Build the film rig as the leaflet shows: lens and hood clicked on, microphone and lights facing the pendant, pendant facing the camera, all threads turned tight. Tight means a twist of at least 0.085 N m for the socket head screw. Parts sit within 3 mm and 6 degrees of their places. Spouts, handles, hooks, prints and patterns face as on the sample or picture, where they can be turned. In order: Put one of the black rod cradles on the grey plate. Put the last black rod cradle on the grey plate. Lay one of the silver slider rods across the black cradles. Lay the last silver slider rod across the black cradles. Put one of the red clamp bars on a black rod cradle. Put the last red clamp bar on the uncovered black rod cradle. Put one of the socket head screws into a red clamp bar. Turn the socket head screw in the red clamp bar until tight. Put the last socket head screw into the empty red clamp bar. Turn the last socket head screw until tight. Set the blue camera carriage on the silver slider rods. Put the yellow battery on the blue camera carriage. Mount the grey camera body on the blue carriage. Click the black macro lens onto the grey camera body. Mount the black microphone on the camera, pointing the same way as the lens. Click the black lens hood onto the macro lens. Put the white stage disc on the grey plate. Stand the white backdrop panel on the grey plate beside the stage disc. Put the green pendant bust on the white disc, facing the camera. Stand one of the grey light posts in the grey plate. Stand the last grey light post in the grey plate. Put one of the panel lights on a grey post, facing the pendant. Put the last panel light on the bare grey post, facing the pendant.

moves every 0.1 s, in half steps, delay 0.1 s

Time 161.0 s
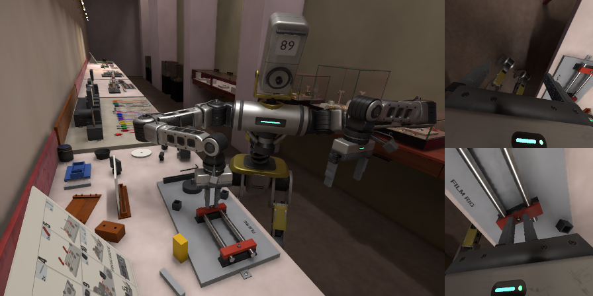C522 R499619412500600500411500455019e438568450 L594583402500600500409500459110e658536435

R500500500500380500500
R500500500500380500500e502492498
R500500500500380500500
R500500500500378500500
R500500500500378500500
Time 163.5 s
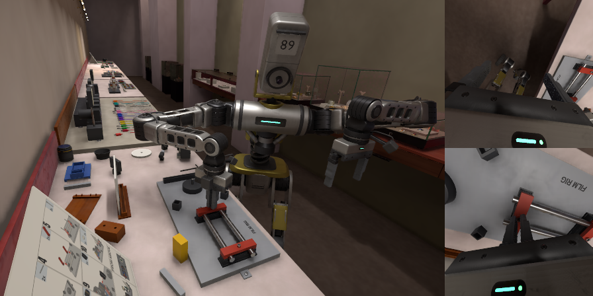C522 R499619412500600500579500438008e438567450 L594583402500600500409500459110e658536434

R500500500500620500500
R500500500500622500500
R500500500500622500500
R500500500500620500500
R500500500500620500500e500500500
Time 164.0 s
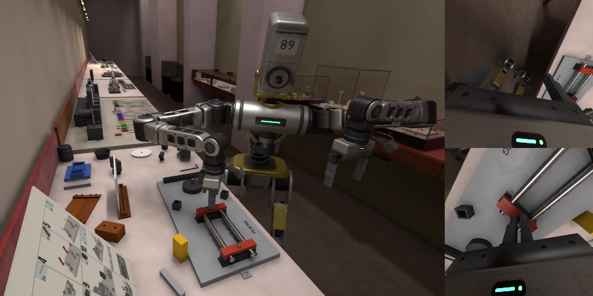C522 R499619412500600500468500405008e438568450 L594583402500600500409500459110e658536434

R500500500500620500500
R500500500500622500500
R500500500500622500500
R500500500500620500500e502498498
R500500500500620500500
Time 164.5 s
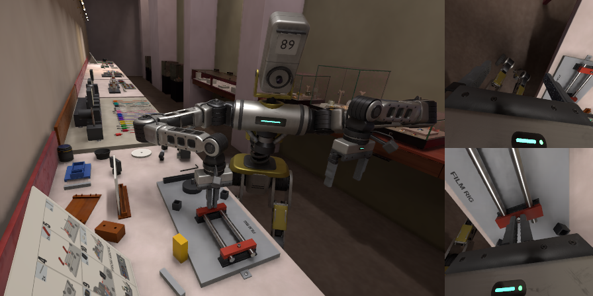C522 R499619412500600500401500488008e438568450 L594584402500600500409500459110e658536434

R500500500500622500500
R500500500500622500500
R498500500500620500500
R498500500500620500500
R498500500500620500500e498498502
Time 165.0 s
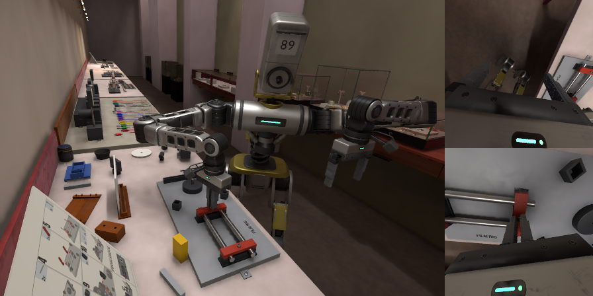C522 R499619412500600500436500577008e438569450 L594583402500600500409500459110e658536434

R498500500500618500500
R498500500500602500500
R498500500500580502500
R498500500500546502500
R498500500500516500500
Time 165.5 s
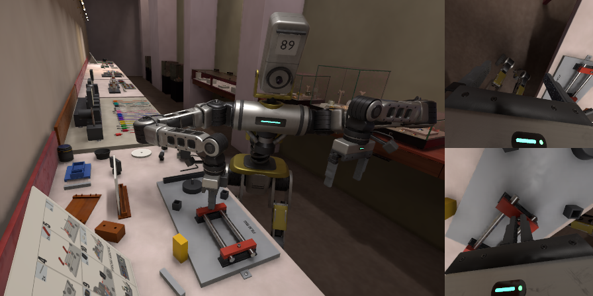C522 R499619412500600500523500597008e439570450 L594583402500600500409500459110e658536434

hold
R498500500500500500500
R498500500500498502510
R498500500500484502500
R498500500500464500500
R498500500500428500500
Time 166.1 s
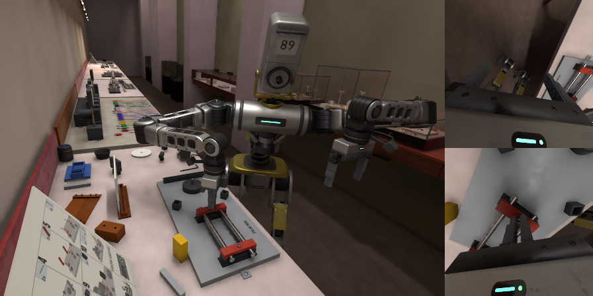C522 R499619412500600500517500599008e438570450 L594583402500600500409500459110e658536434

R498500500500396500500
R500500500500380500500e498488500
R500500500500380500500
R500500500500380500500
R500500500500378500500
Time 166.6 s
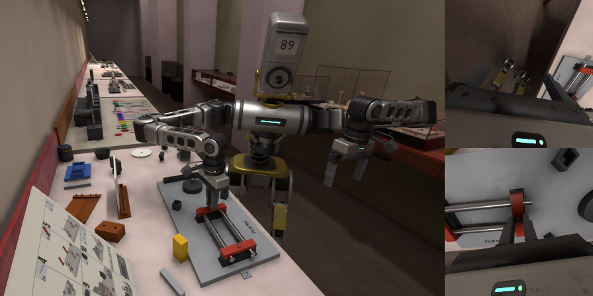C522 R499619412500600500428500569018e438568450 L594583402500600500409500459110e658536434

R500500500500378500500
R500500500500380500500
R500500500500380500500
R502500500500380500500
R502500500500378500500e498492500
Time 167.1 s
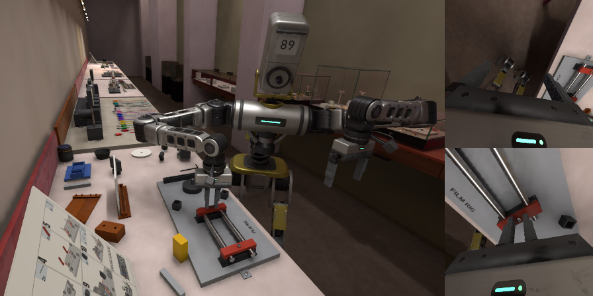C522 R499619412500600500406500465018e438568450 L594583402500600500409500459110e658536434

R500500500500378500500
R500500500500380498500
R500500500500380498500
R500500500500380500500
R500500500500380500500
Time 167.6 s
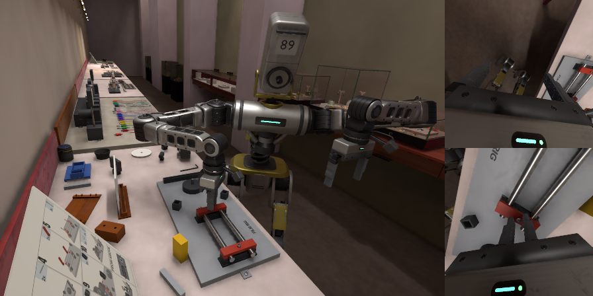C522 R499619412500600500491500400018e438567450 L594583402500600500409500459110e658536434

R500500500500378500500e502492498
R498500500500378500500
R500500500500380500500
R500500500500380500500
R500500500500380500500
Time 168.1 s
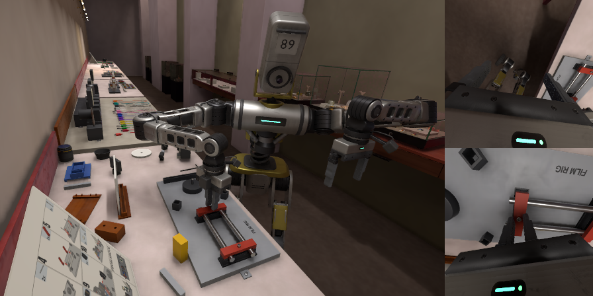C522 R499619412500600500585500448018e438566450 L594583402500600500409500459110e658536434

R500500500500380500500
R500500500500378500500
R500500500500382500500e502492498
R500500500500398500500
R500500500500422500500
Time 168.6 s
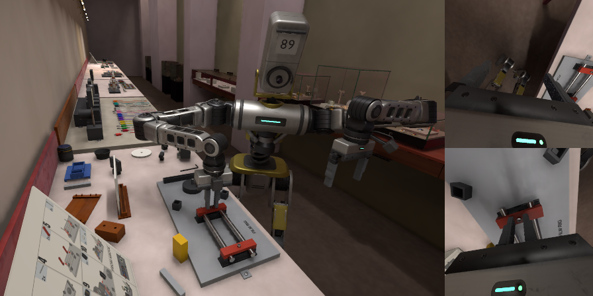C522 R499619412500600500585500552018e438565450 L594583402500600500409500459110e658536434

R500500500500470500500
R500500500500520500482
R500500500500568500500
R500500500500602500500
R498500500500616500500
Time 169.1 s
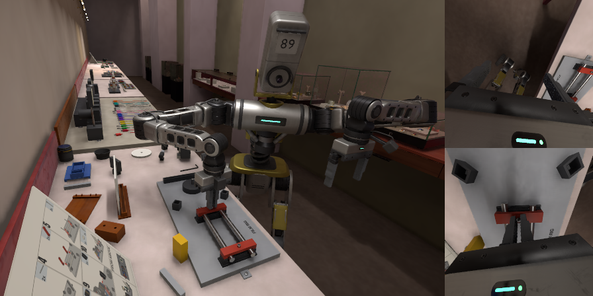C522 R499619412500600500590500544008e438566450 L594583402500600500409500459110e658536434

R498500500500618500500e502496498
R500500500500620500500
R500500500500620500500
R500500500500620500500
R500500500500620500500
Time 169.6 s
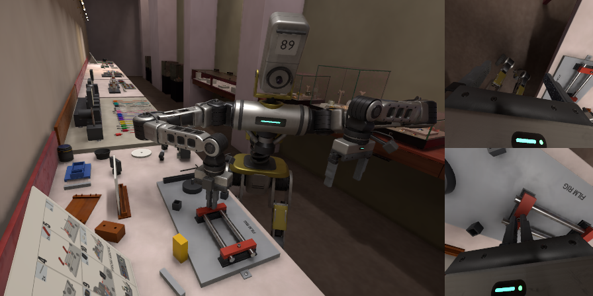C522 R499619412500600500580500439008e438567450 L594583402500600500409500459110e658536434

R500500500500618500500
R500500500500618500500e502498498
R500500500500620500500
R500500500500620500500
R500500500500620500500
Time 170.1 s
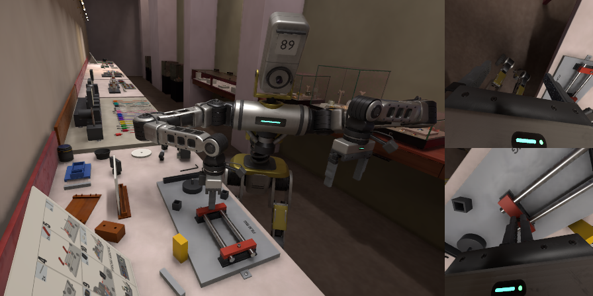C522 R499619412500600500481500402008e438567450 L594583402500600500409500459110e658536434

R500500500500620500500
R500500500500620500500e500498500
R500500500500620500500
R500500500500620500500
R500500500500620500500
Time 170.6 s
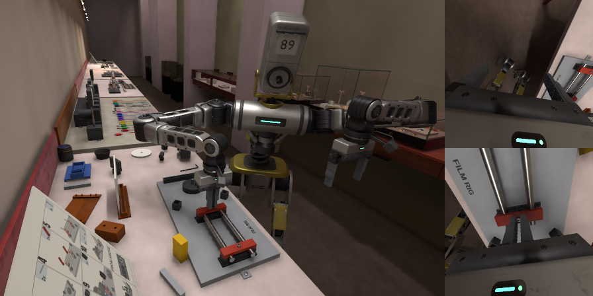C522 R499619412500600500404500473008e438568450 L594583402500600500409500459110e658536434

R500500500500620500500
R500500500500620500500
R500500500500622500500e500498500
R500500500500620500500
R500500500500604500500
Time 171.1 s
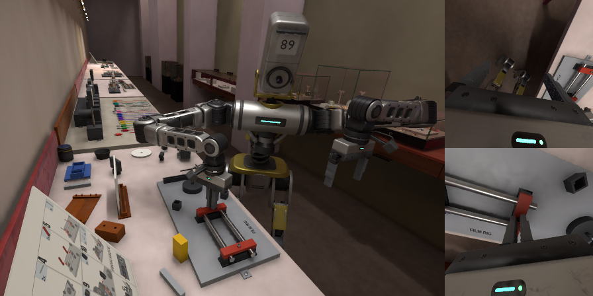C522 R499619412500600500424500565008e438569450 L594583402500600500409500459110e658536434

R500500500500580500500
R500500500500546500500
R500500500500518500500
hold
hold
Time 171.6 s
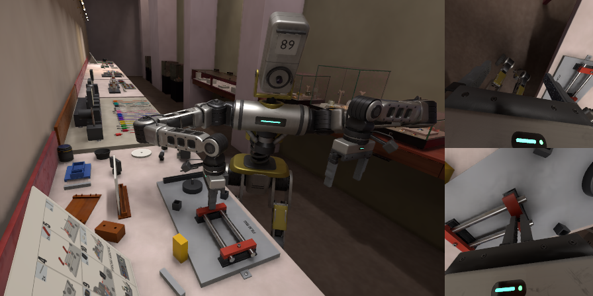C522 R499619412500600500475500597008e438569450 L594583402500600500409500459110e658536434

R500500500500526500500
R500500500500554500500
R500500500500566500500
R500500500500564500500
R500500500500542500500
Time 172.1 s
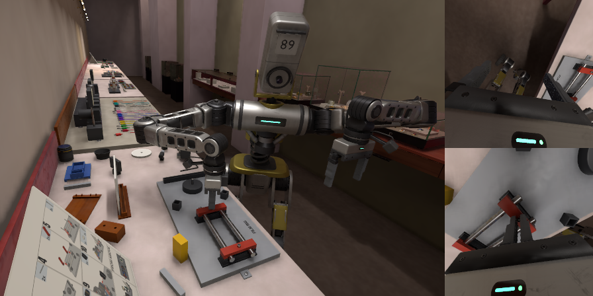C522 R499619412500600500512500599008e439570450 L594583402500600500409500459110e658536434

hold
hold
R500500500500502500514
R500498500500500500500
R500490500500498500500
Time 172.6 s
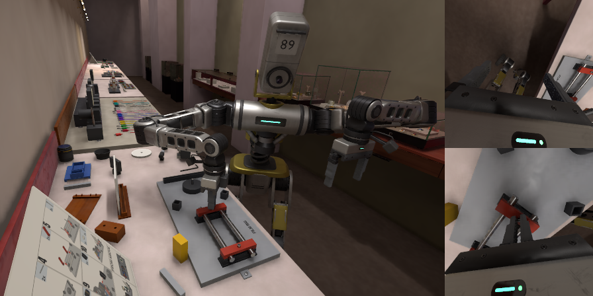C522 R499619412500600500524500597022e439570450 L594583402500600500409500459110e658536434

R498476500e500482498
R488456506500502500500
R472442511500506502500
R443438522502510504500
R417442532502514504500
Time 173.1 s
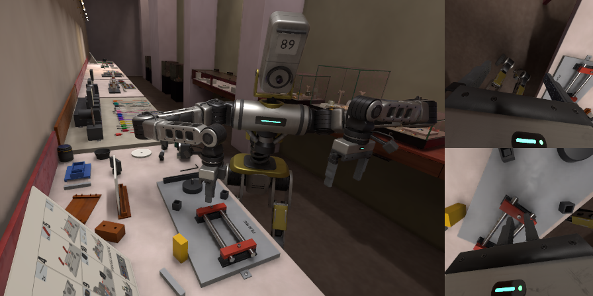C522 R495609414499600500526500597022e435564455 L594584402500600500409500459110e658536434

R399452539502518504500
R393460543502520506505
R391468545502520506500
R389472545504518506506
R387476547504520506500
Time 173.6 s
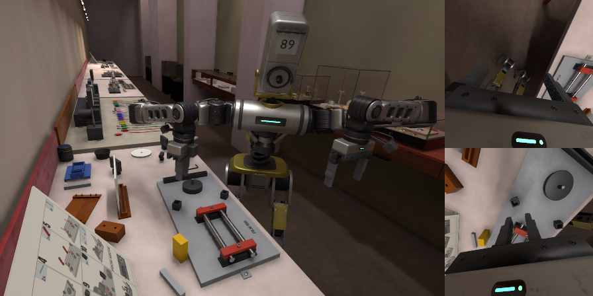C522 R467597425495600502542500591033e425560480 L594584402500600500409500459110e658536434

R387480547504520506507
R387484547504520506500
R387488547504520506505
R387490547504520506500
R387492547504520506506e504500556
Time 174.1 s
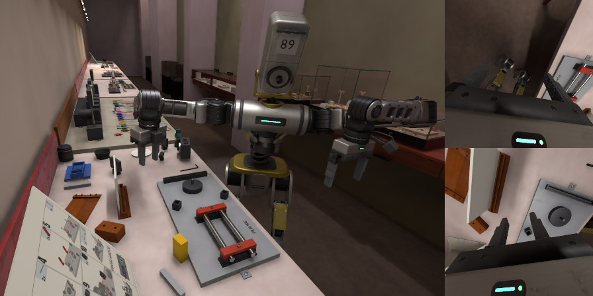C522 R440593436492599506557500582045e423559499 L594583402500600500409500459110e658536434

R385496547504520506500e505504546
R385498547504520506507e507502538
R387502547504520506500e505500528
R387506547506520506507
R387510547506520506500
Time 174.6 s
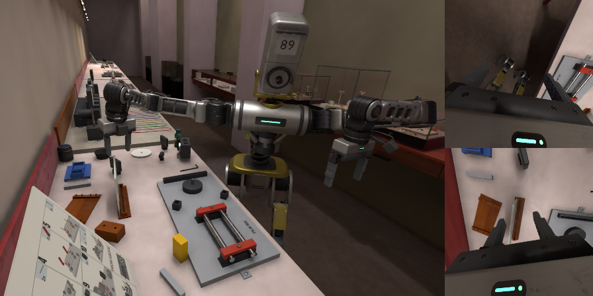C522 R406592451489599512572500569065e425559512 L594583402500600500409500459110e658536435

R387512547504520506507
R387518547504520506500
R389524547504520504500
R391532545506520504500
R395542543506518506500
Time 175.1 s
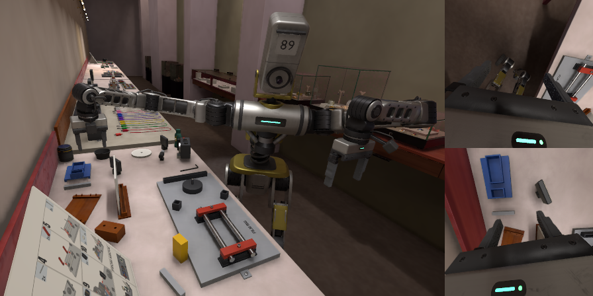C522 R376596464489598519584499554072e424558509 L594583402500600500409500459110e658536435

R407556539504516506500
R421566534504512504500
R445566522502508504500
R470560511502504504500
R486546506
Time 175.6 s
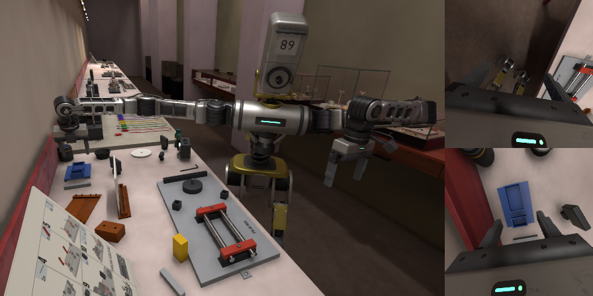C522 R356612474489597523590500543072e423561498 L594583402500600500409500459110e658536435

R494532504
R498516502
hold
hold
hold
hold
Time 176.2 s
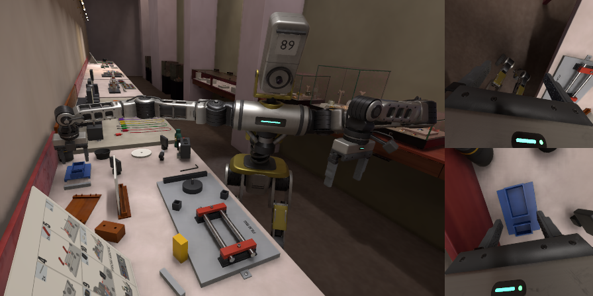C522 R354618475488596524590500543072e423561498 L594583402500600500409500459110e658536434

R500512502
R500526506
R498538508
R496540508
R496536508
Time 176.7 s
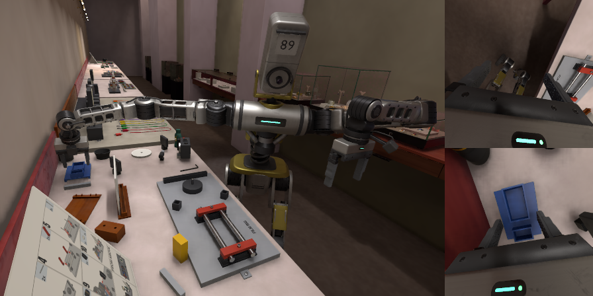C522 R354625476488596524590500543072e423562497 L594583402500600500409500459110e658536434

R498528506
R500516504
hold
hold
R500500500500500498466
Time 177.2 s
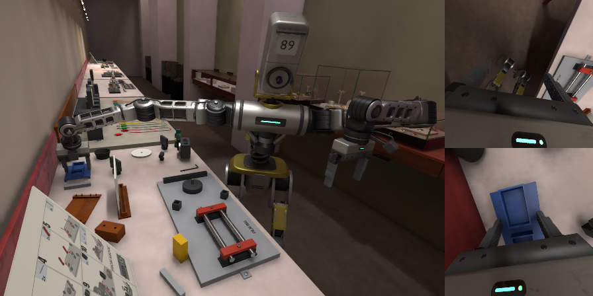C522 R354629477488596524590500543072e423563497 L594583402500600500409500459110e658536434

hold
hold
R500500500
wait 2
R500488500 L500490500
R500472500500498500500 L500478500
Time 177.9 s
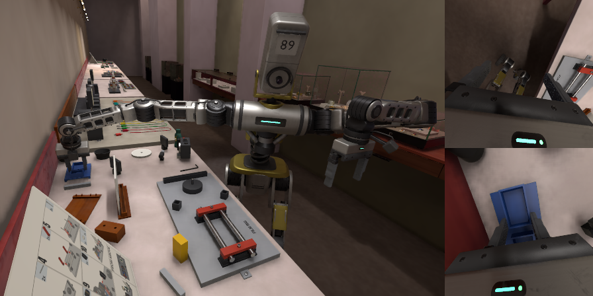C522 R354628477489597524590500543046e423563496 L594583402500600500409500459110e658536435

R504450496500494500500 L500474502
R512428492500484500500 L502476502
R525412483500464500500 L500486500
R535406475500448500500e506486562
R543416469500438500500 L502500500
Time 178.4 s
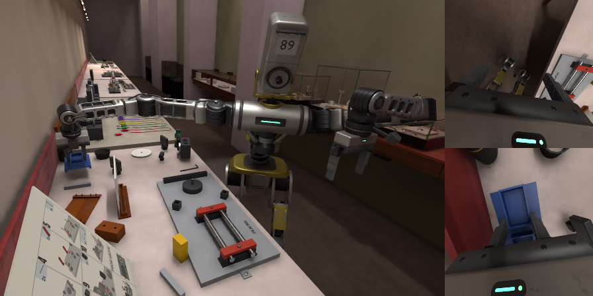C522 R357611475485596521580500560046e424558507 L594578402500600500409500459110e658534435

R545432467498432500500
R547444467500430500500
R547450465500430498500 L500500500
R549456463500430498500
R549460463500430500500
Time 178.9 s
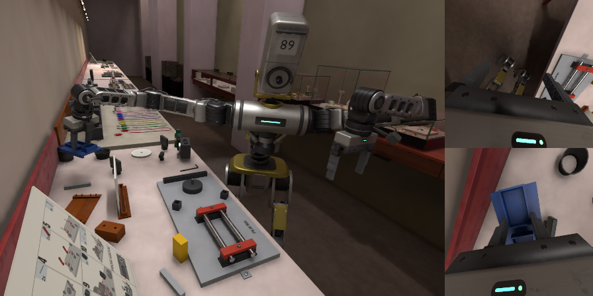C522 R369594466475597508528500596046e427556518 L594578402500600500409500459110e658534435

R549462465500430500500e504504514
R549464465500432498500e504506510
R551468463500432498500e502502506
R551470465500430500500e502504506
R551472465500430500500
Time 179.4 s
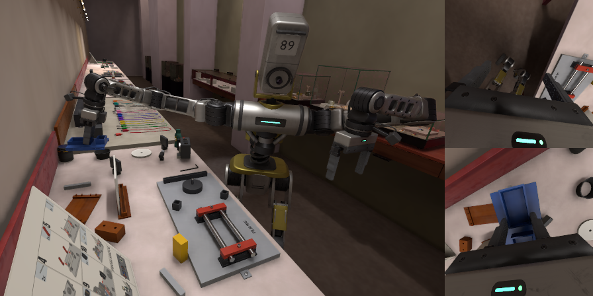C522 R383585456476597491464500593046e428557521 L594578402500600500409500459110e658534435

R551474465500430500500
R553476465500430500500
R553476467500430498500
R553476467500430498500
R555478468500430500500
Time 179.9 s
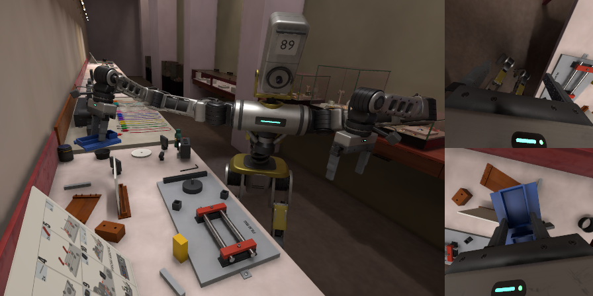C522 R396579448485597479418500557046e427557520 L594578402500600500409500459110e658534435

R555480468500432500500e491508474
R555482468500432500500
R553484469500430500500
R553484471500430500500
R553484471500430498500
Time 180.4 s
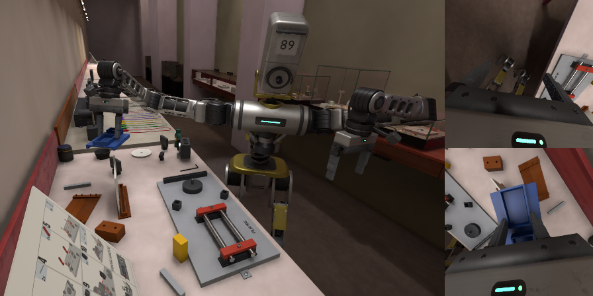C522 R412574439502597475401499489046e425558511 L594578402500600500409500459110e658534435

R553486471500430498500
R553486471500430500500
R553488473500434500500
R541490479500450500500
R526494487498466500500
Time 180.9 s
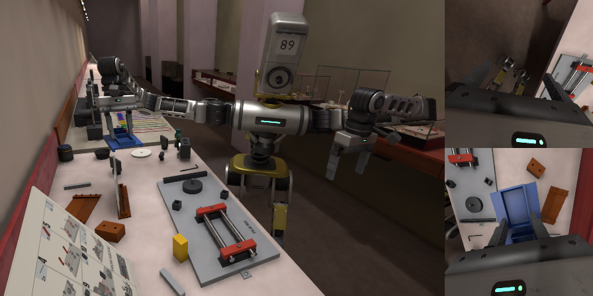C522 R426570431517597481426500432046e423558500 L594578402500600500409500459110e658534435

R520496491498472500500
R520496491500474500500
R520496489500474500500
R520496491500472500500e501494480
R522496491500470500500e503492478
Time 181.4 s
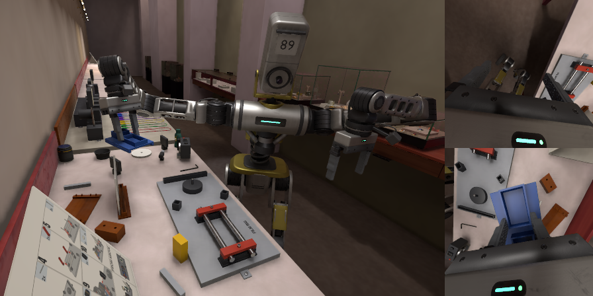C522 R431570428522597486447500415046e423558494 L594578402500600500409500459110e658534435

R524496489500468500500e502480486 Le500498502
R524496487500468500500e504478486
R532492483500454498500e505472476
R545492477500438500500e505470462
R549496475500432502500e507472458
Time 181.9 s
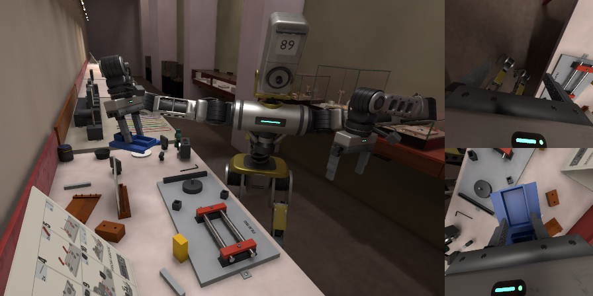C522 R439569424526596494479500402046e424552488 L594578402500600500409500459110e658534435

R549504475500432500500e509474458
R545506477500438498500e511476458
R537512481500446500500
R528516485500460500500
R518518491500474500500
